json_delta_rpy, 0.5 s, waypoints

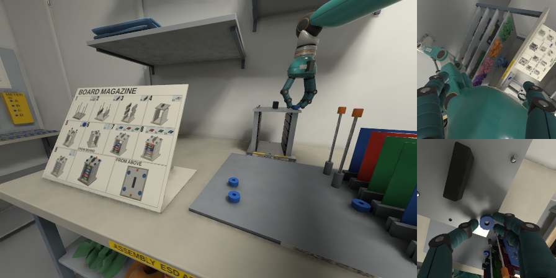R 308 -664 213, 1 -2 -100, -69 -72 1, 24, tips 0 -22 145, 12 19 147, -12 19 147. L 94 362 85, 40 -71 -58, 61 -27 75, 126, tips 0 75 145, 12 -74 147, -12 -74 147. Base. Head -46 16. Camera 173 -67 229, 67 -69 -28, -72 -70 0

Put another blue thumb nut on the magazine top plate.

{"right": {"position": {"x": 0.5, "y": 1.2, "z": 26.3}, "rotation": {"roll": 0.0, "pitch": 0.0, "yaw": 0.5}, "grip": 0.26, "thumb": {"thumb_x": 0.0, "thumb_y": -3.0, "thumb_z": 0.0}, "index": {"index_x": 0.0, "index_y": 6.2, "index_z": 0.0}, "middle": {"middle_x": 0.0, "middle_y": 5.0, "middle_z": 0.0}}, "left": {"position": {"x": -0.2, "y": 0.0, "z": -0.2}}, "base": {"forward": -0.1, "left": 0.0, "turn_left": 0.0}}
